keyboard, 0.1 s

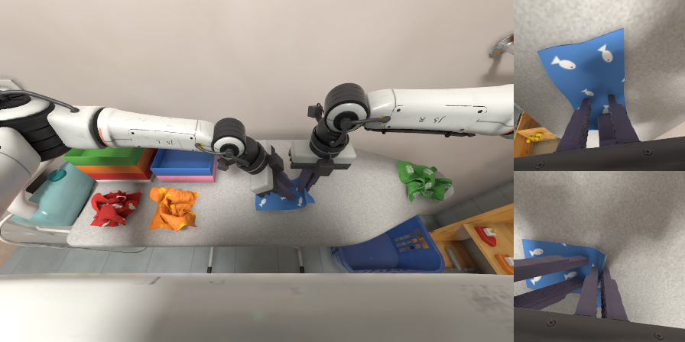R 135 430 246, -4 100 0, 100 4 0, 7. L 98 444 242, 58 82 1, 0 -1 100, 30. Base. Head 0 55. Camera 1343, 0 82 57, 100 0 0

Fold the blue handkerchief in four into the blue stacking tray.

R> x1
